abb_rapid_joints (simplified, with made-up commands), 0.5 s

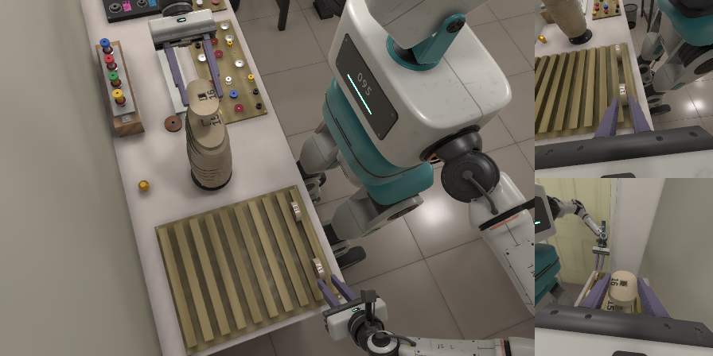R joints 117 71 -117 108 -17 53 -78, 433 -135 356, 6 93 -37, 100 -6 0, 60. L joints 49 92 -85 115 -56 51 82, 275 290 56, -4 -64 -76, -100 7 0, 25. Torso joints 365. Base. Camera 553 338 1057, -23 -33 -92, -92 39 8
T_ROB_R: MoveAbsJ [117.2,70.6,-117.4,107.7,-16.6,53.2,-78.1], v10, fine, tool0;
T_ROB_R: g_MoveTo 60.3;
T_ROB_L: MoveAbsJ [49.1,92.4,-85.2,114.8,-55.6,50.9,82.5], v10, fine, tool0;
T_ROB_L: g_MoveTo 25.2;
Set_torso [364.8];
Set_base [0.0,0.0,0.0];

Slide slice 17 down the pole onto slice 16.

T_ROB_R: MoveAbsJ [117.3,70.6,-117.5,107.8,-16.6,53.1,-77.8], v10, fine, tool0;
T_ROB_R: g_MoveTo 55.5;
T_ROB_L: MoveAbsJ [48.2,91.4,-85.7,114.5,-56.6,49.4,82.7], v20, fine, tool0;
